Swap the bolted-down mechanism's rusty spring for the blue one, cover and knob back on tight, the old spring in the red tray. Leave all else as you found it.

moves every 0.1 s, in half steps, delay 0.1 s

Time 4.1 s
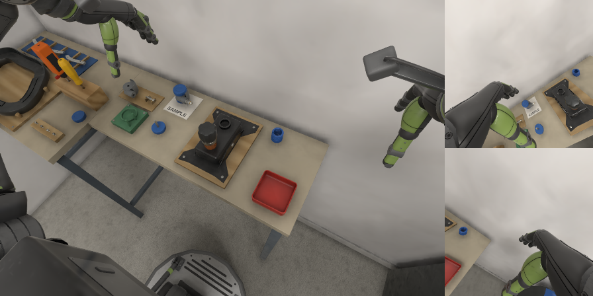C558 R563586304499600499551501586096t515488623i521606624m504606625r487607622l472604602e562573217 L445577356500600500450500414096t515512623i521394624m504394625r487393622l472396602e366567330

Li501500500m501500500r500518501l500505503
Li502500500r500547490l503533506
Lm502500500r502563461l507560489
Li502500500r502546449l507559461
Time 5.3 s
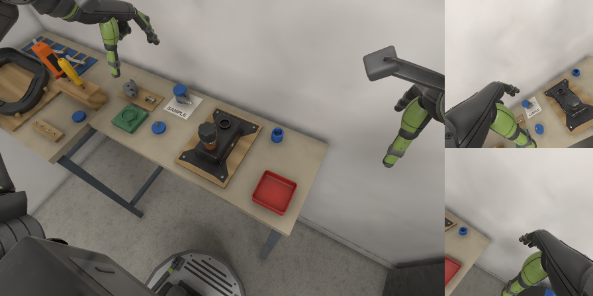C558 R563586304499600499551501586096t515488623i522605624m504606625r487597623l472602604e562573217 L445577356500600500450500414096t515512623i524395624m506394625r490460566l479461560e366567330

Ri502500500r502454449l507441461
Rr502480458l502468454
Rr501497482l501493468
Rl501501490
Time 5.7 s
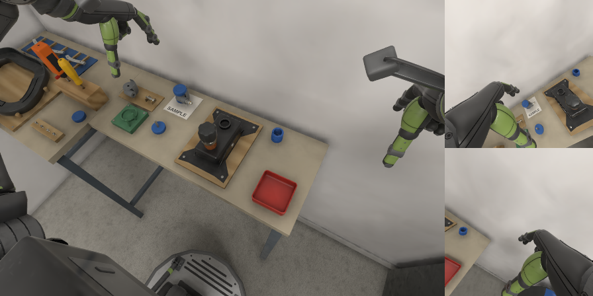C558 R563586304499600499551501586096t515488623i524605624m506606625r490540575l478537573e562573217 L445577356500600500450500414096t515512623i524395624m506394625r490460566l479461560e366567330

R496500498t500504501i500494501m500495500r500500495l501500495 L500500497500504500500t500496501i500506501m500505500
R476518500500492500500t500512501i500487501m500488500 L510518494500526500500t500495501
R453540501500482500500t500511501i500493501m500488500 L524540488500552500500t500496501m500505500
R434558503500476500500t500506500i500495500m500495500 L532552485500570500500t500495501i500502500m500501500
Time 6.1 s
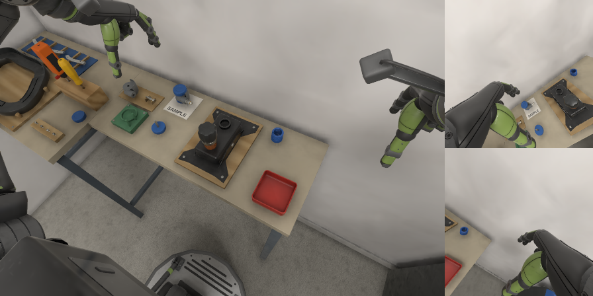C558 R560589305499600499547501588087t515495624i524596626m506599625r490540566l479539560e563575216 L447580355500600500439500421094t515508624i524400625m506398625r490460566l479461560e365570332

R425566504500472500500t500502500i500501500 L534556484499578498500t500491502i500504501m500503501r500500498l500500498
R419570504500470500500t500507501i500495500m500497500 L535556483499578498500t500498500i500499500m500502500r501500500l501500500e502542517
R419572504502470499500t500503500i500498500m500497500 L535556483499578498500i500499500r500500501
R419572504501470502500t500508500i500497500m500496500 L537558482502580499500t500504499r500500501l500500501
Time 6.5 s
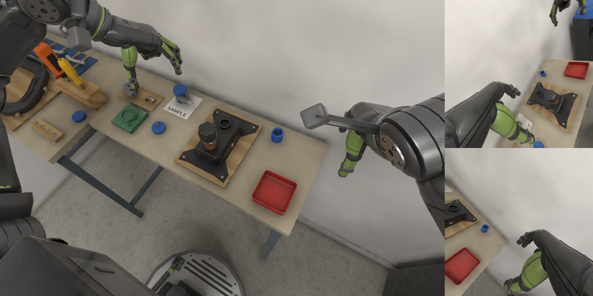C558 R546601306500600499531501595080t515500624i524595626m506595625r490540566l479539559e564579216 L453591353500600500408500460085t515502625i524403626m506401626r490460565l479461559e365578335

R420570502501472502500t500498500m500499500e503518510 L537558484502578499500
R420570502500472500500e502514517 L537556484500578500500
R422570504500470500500t500496500e502520524 L535556483499578498500
R429564503501474502500e501518526 L535556483500580497500
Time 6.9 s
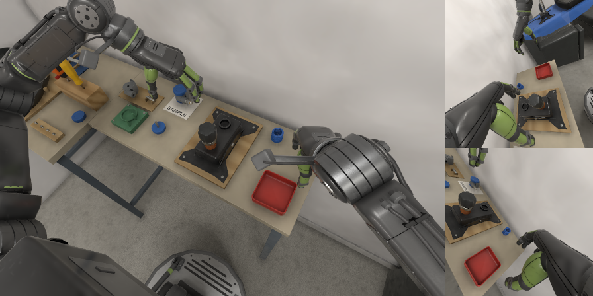C558 R528617307501600500509500600075t515502625i524592626m506592625r490540566l479539559e565583218 L462604349499600500402499517090t515506624i524401626m506401625r490460566l478461560e373586340

R440552501501478502500e500516524 L537554484502580499500
R465528499500486500500i500501500 L535548483500578500500
L535542483500576500500
R499498498 L532534485502572499500
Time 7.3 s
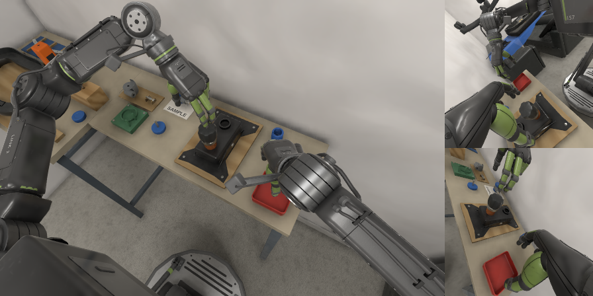C558 R516629308500600500493500600076t515501625i524592626m506592625r490540566l479539559e565587223 L471617346500600499433500574090t515506624i524401626m506401625r490460566l478461560e394594344

L530528485502566499500e581504494
L519516489502542499500
L508506493501518502500
hold
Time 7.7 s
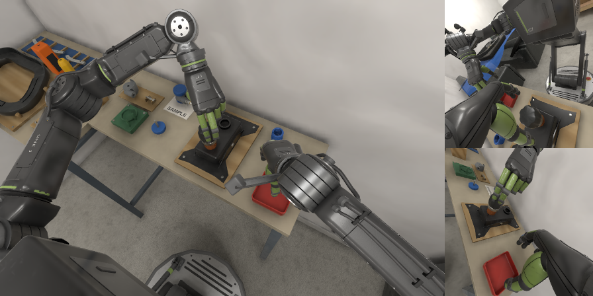C558 R516629308500600500493500600076t515501625i524593626m506592625r490540566l479539559e565587223 L476622344500600500466500594090t515506624i524401626m506401625r490460566l478461560e406595343

hold
L497498500502500499500
hold
hold
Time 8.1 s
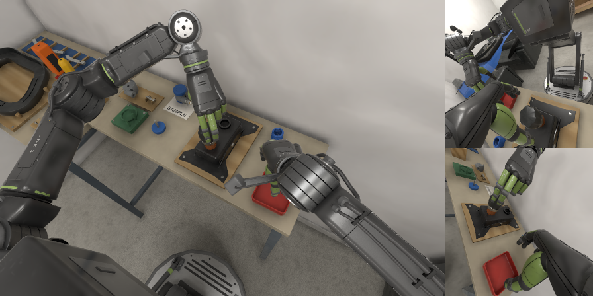C558 R516629308500600500493500600076t515501625i524593626m506592625r490540566l479539559e565587223 L476622344500600500468500595090t515506624i524401626m506401625r490460566l478461560e407595343

hold
hold
R497496497 L496496498
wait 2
R497498500
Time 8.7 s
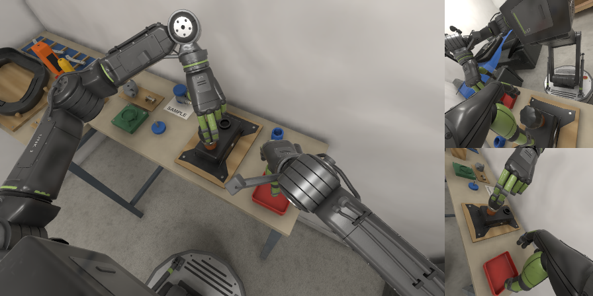C558 R516628307500600500493500600076t515501625i524593626m506592625r490540566l479539559e565587223 L476622344500600501468500595090t515506624i524401626m506401625r490460566l478461560e406595343

hold
L499500498t500495500i500504500m500505500
L498512501t500488500i500511500m500512500
L498528501t500488500i500511500m500512500
L498538501t500489500i500511500m500512500
L498540501t500489500i500511500m500512500
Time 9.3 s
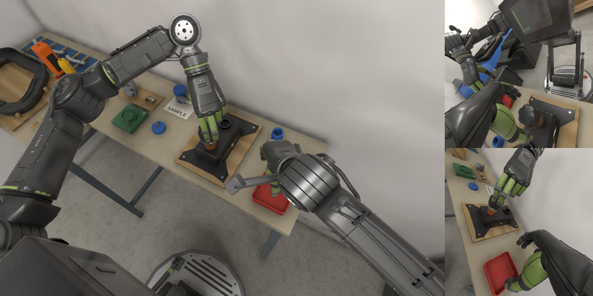C558 R516628307500600500493500600076t515501625i524593626m506592625r490540566l479539559e565587223 L476625344500600500468500595070t515496625i524410626m506411625r490460566l478461560e406596343

L497530500t500488500i500511500m500512500
L497520500t500490500i500511500m500510500
L499510498t500492500i500505500m500505500
Lt500501500i500501500m500501500
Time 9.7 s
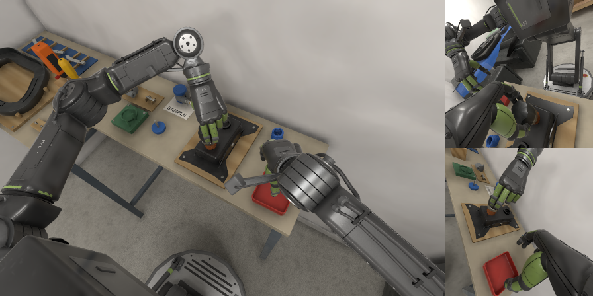C558 R516628308500600500493500600076t515501625i524593626m506592625r490540566l479539559e565587223 L476632344500600500468500595046t515485625i524423626m506424626r490460566l478461560e405600343

Lt501488498i499506499m500506498r500500499l501500499
Lt502473494i499513497m500513496r500500497l501500497
Lt503461488i498519495m500518493
Lt503463489m500517494r500500497
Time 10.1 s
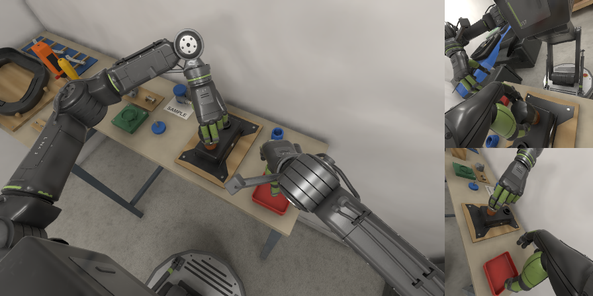C558 R516628307500600500493500600076t515501625i524593626m506592625r490540566l479539559e565587223 L476632344500600501468499595044t515484624i524424625m506426625r490460565l479461559e405600343

L497498497500494500500t503463488i498520495m500518494r500500497l501500497
L497498497499484498500t503465490i498519496m500517495
L497498497499462498500t503468491i498517496m500516495r500500497
L497498497500440500500t504472493i498514497m499514496r500500497l500500498e440498504
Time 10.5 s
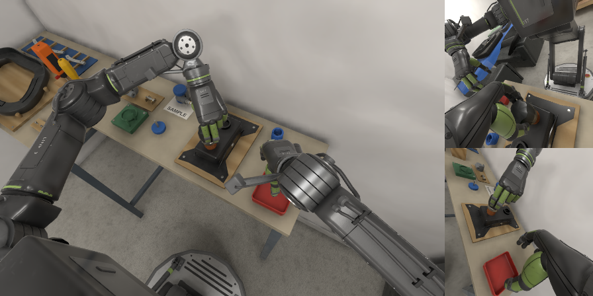C558 R516628308500600500493500600076t515501625i524593626m506592625r490540566l479539559e565587223 L476633344500600500463500593043t514484624i524425625m507426625r490460561l479461555e404601344

L497498500500418500500t504476495i498512498m499512497l500500498
L497498500500398500500t504479496i498510499m499510498r500499497
L497498497500394500500t504481497i499509499m500509498l500499498e418482494
L497498497499402498500t504482497e433462489
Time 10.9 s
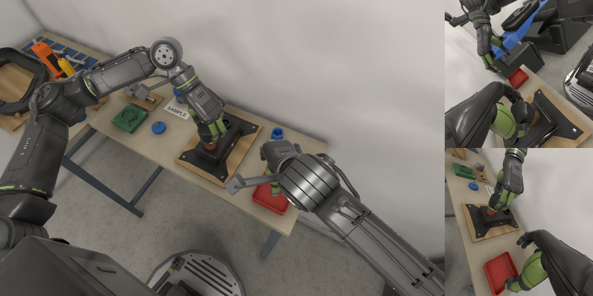C558 R516628307500600500493500600076t515501625i524593626m506592625r490540566l479539559e565587223 L476632345499600501418499557043t514484624i524425625m506426625r491460559l479461553e388600344

L497500497499406498500t504483497r499499499
L496500495500408500500t505481497l500499499
L498500494500410500500t505477496i498512498m500511497r499499499
L498500494500412500500t505476495m500512496r500498499e512458495
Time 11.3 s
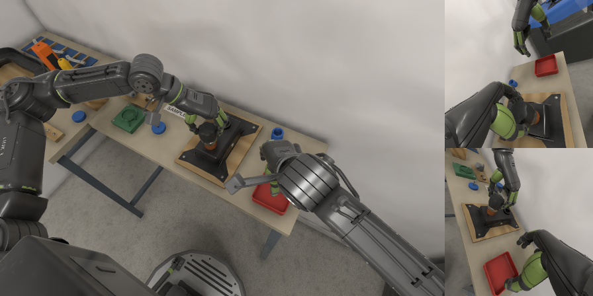C558 R516628308500600500493500600076t515501625i524593626m506592625r490540566l479539559e565587223 L476632345500600500401500490044t514484624i524425626m506426625r490459557l479460551e377592342

L498500494500412503500l500499500
L500500494500408503500t506476495i499513497
L500500494501396502500e577462500
L500500494501388502500
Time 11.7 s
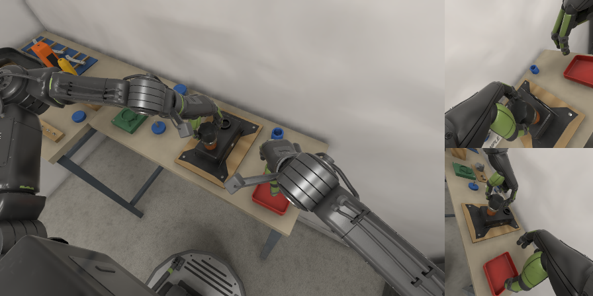C558 R516628308500600500493500600076t515501625i524593626m506592625r490540566l479539559e565587223 L476632345500600500435500424043t514484624i524425626m506426625r490457556l478458551e387583341

L500500494501386502500t506475494i498514497m500513496
L502500496500386503500t505474494m500514496e612470483
L503500495500386503500t505473494i498515497e609442465
L502500496500384503500e607418443
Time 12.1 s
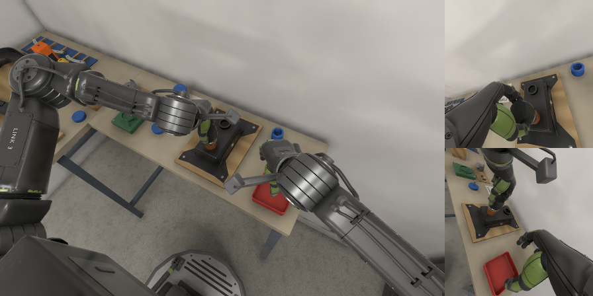C558 R516628308500600500493500600076t515501625i524593626m506592625r490540566l479539559e565587223 L476632345501600500503500400043t515484624i524425625m506426625r490457556l478458551e403578340

L500500497501384502500e596444447
L502500499501384502500e587480457
L502500499500384500500e576502466
L502500499500390500500t505474494i498514497m500513497e563506469
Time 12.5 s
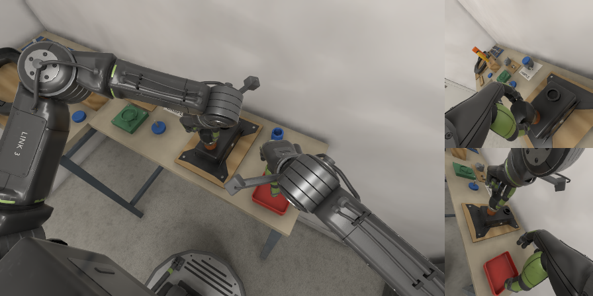C558 R516628307500600500493500600076t515501625i524593626m506592625r490540566l479539559e565587223 L476632344500600500583500445043t515483624i524425625m506426625r490457556l478458551e426567328

L503500500500406500500
L501500502500424500500e535508486
L500500500500448500500e532486473
L500500500502468499500t505475494e526478469
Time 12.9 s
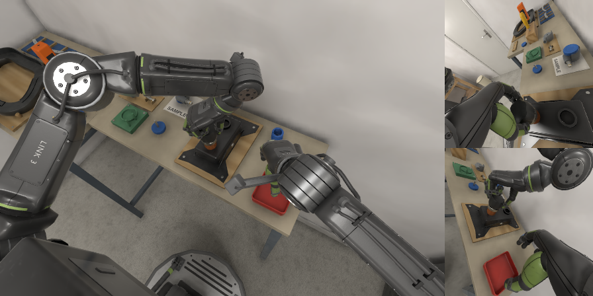C558 R516628307500600500493500600076t515501625i524593626m506592625r490540566l479539559e565587223 L476632344500600500600500501043t515483624i523424625m506426625r490457556l478458551e432568325

L500500503502486499500
L500500503
Lt504476495
hold
